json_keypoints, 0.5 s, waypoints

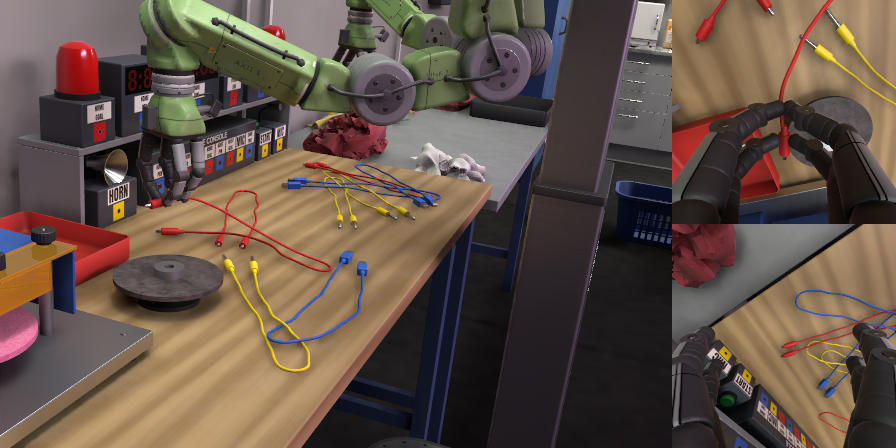R 442 -398 190, 0 0 -100, -87 50 0, 126, tips 18 -74 147, 18 74 147, -18 74 147, -18 -74 147. L 426 406 120, -1 0 -100, -95 31 1, 0, tips 19 5 147, 18 -6 147, -18 -11 146, -18 12 146. Base. Camera -170 1331 461, 32 -89 -32, -93 -37 9
{"right": {"points": [442.3, -398.3, 309.7, 505.0, -435.1, 189.5, 378.5, -361.9, 189.9], "thumb": [18.4, -73.8, 146.7], "index": [18.4, 73.7, 146.7], "middle": [-18.4, 73.7, 146.7], "ring": [-18.4, -73.7, 146.7]}, "left": {"points": [426.9, 406.1, 240.1, 416.2, 409.5, 120.2, 435.2, 403.4, 120.0], "thumb": [18.6, 5.2, 147.2], "index": [18.4, -6.1, 147.2], "middle": [-18.4, -10.8, 146.0], "ring": [-18.4, 12.3, 145.9]}, "base": [0.0, 0.0, 0.000]}

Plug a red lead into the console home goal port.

{"right": {"points": [442.1, -398.6, 309.1, 504.8, -435.4, 188.8, 378.4, -362.2, 189.3], "index": [18.4, 73.6, 146.7]}, "left": {"points": [485.0, 287.1, 236.8, 479.2, 295.1, 116.8, 493.0, 280.6, 116.8], "thumb": [18.5, -2.3, 144.0], "index": [18.4, 4.9, 142.1], "middle": [-18.4, -4.2, 143.5], "ring": [-18.4, 5.8, 143.4]}, "base": [0.0, -0.1, 0.000]}
